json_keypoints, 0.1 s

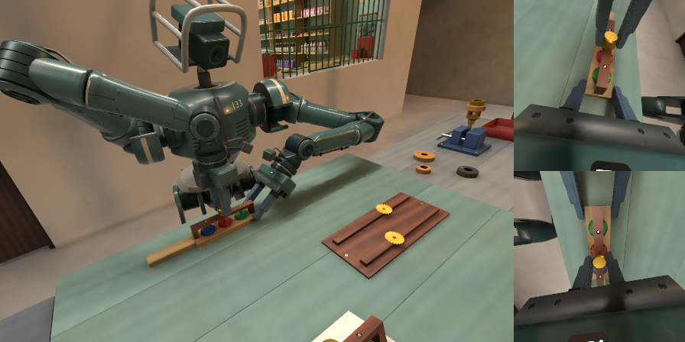R 341 -87 63, 1 0 -100, 95 31 1, 25. L 331 -10 21, 10 -79 -61, -99 -12 -1, 47. Base. Camera 833 -189 415, -82 33 -47, 42 90 -10
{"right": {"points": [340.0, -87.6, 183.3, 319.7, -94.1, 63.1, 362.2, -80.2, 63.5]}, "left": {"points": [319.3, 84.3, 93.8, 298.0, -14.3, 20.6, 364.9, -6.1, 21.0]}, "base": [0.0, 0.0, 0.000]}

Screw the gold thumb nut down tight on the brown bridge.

{"right": {"points": [340.0, -87.6, 183.3, 312.4, -96.5, 63.0, 369.5, -77.9, 63.5]}, "left": {"points": [319.4, 83.8, 93.6, 303.8, -14.3, 20.6, 359.9, -7.1, 20.8]}, "base": [-0.2, -0.1, 0.000]}
